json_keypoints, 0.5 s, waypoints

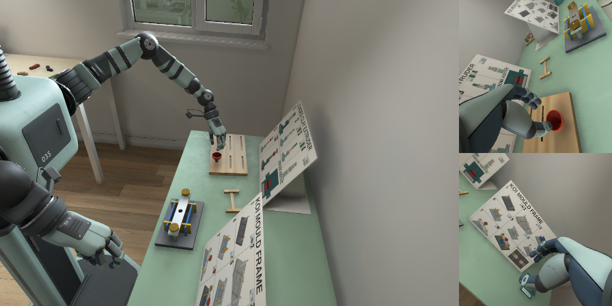R 404 -298 330, 1 0 -100, 100 -1 1, 34, tips 12 16 104, 20 63 105, 5 63 105, -8 34 55. L 522 396 107, 0 0 -100, -70 72 0, 34, tips 13 -16 105, 20 -63 106, 6 -63 105, -9 -34 55. Base. Camera 637 -561 792, -5 80 -60, 99 10 6
{"right": {"points": [402.9, -297.9, 449.6, 376.9, -297.4, 329.3, 431.2, -297.8, 329.8], "thumb": [12.3, 16.1, 104.2], "index": [19.9, 62.6, 105.3], "middle": [4.9, 63.2, 105.1], "ring": [-8.2, 33.5, 55.5]}, "left": {"points": [521.7, 396.6, 226.7, 502.7, 415.5, 106.7, 540.5, 376.7, 106.8], "thumb": [12.6, -15.9, 104.7], "index": [19.5, -62.8, 105.5], "middle": [5.5, -62.6, 105.0], "ring": [-8.5, -34.0, 55.3]}, "base": [0.0, 0.0, 0.000]}

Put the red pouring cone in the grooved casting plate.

{"right": {"points": [403.3, -298.6, 449.2, 377.2, -298.1, 329.0, 431.7, -298.4, 329.5], "thumb": [11.7, 15.8, 104.2], "index": [19.9, 62.5, 105.3], "middle": [5.0, 63.5, 105.4], "ring": [-8.2, 33.5, 55.6]}, "left": {"points": [523.4, 398.4, 216.7, 502.4, 415.5, 96.7, 544.4, 381.0, 96.8], "thumb": [12.5, -16.1, 104.6], "index": [19.8, -63.1, 105.5], "middle": [5.6, -62.5, 105.0], "ring": [-8.5, -33.8, 54.4]}, "base": [0.1, 0.1, 0.000]}
